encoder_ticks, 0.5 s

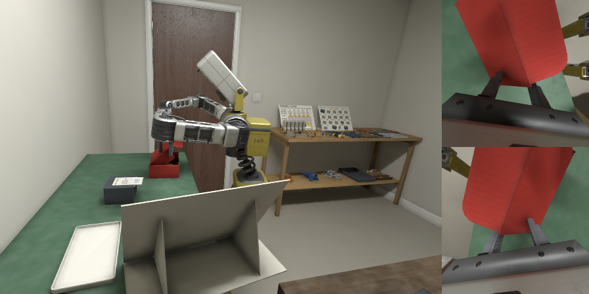R joints 110 53 -106 108 111 -78 -82, 415 -189 139, -4 21 -98, 73 67 11, 50. L joints 98 25 -89 108 98 -79 -33, 385 2 139, 2 -22 -98, -90 42 -12, 53. Torso joints 401. Base. Camera 156 1174 517, -4 -96 -28, -100 3 6
3302,2654,838,3275,3310,1157,1117,50,3158,2334,1031,3276,3162,1151,1671,53,401,0,0,2048

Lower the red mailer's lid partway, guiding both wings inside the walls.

3255,2743,836,3364,3237,1270,1103,53,3130,2373,995,3384,3021,1232,1749,50,401,0,0,2048
